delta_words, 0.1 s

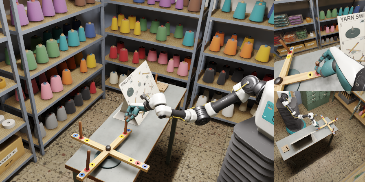R -7 902 1151, -53 76 -38, -55 4 84, 2, tips 16 33 124, 16 57 125, 7 45 63, -10 43 56, -22 42 51. Base. Camera 1044, 3 52 85, 100 -6 0

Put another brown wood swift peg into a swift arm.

R left 3 up 12 near 7 tipaway 3 tipright 2 close 2t504537481i508463477m500500501r500500500l501500500 B500500500
